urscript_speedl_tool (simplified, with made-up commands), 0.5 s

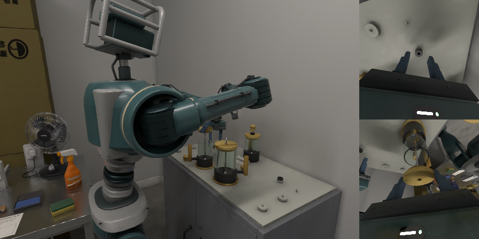R 116 278 977, -50 84 19, -35 1 -94, 73. L 202 420 1191, 0 100 1, 100 0 3, 46. Base. Camera 487, -1 23 97, 100 2 0

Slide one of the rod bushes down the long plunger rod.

right: speedl(in_tool([0.048, 0.003, 0.066, 0.00, 0.00, 0.00]), a=5)
right: rq_move(109)
left: speedl(in_tool([-0.003, -0.002, 0.060, -0.01, -0.01, 0.00]), a=5)
left: rq_move(177)
set_base([0.000, 0.000, 0.000])
